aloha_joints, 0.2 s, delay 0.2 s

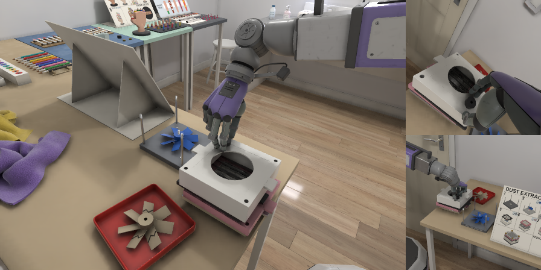R joints 3 77 69 38 -81 -98, 574 83 874, 0 0 -100, 4 100 0, 40, tips 15 20 122, 24 75 123, 6 75 123, -9 31 79, -18 32 71. Torso joints 695. Base. Camera 391 517 1216, 40 -71 -58, -85 -52 5
[0.055, 1.350, 0.069, 0.656, -1.408, -1.717, 0.44, 0.015, 0.020, 0.122, 0.024, 0.075, 0.123, 0.006, 0.075, 0.123, -0.009, 0.031, 0.079, -0.018, 0.032, 0.071, 0.695, 0.000, 0.000, 0.000]

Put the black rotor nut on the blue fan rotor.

[0.055, 1.350, 0.069, 0.655, -1.408, -1.717, 0.30, 0.015, 0.024, 0.122, 0.024, 0.066, 0.123, 0.006, 0.068, 0.123, -0.009, 0.032, 0.078, -0.018, 0.032, 0.071, 0.695, 0.000, 0.000, 0.000]
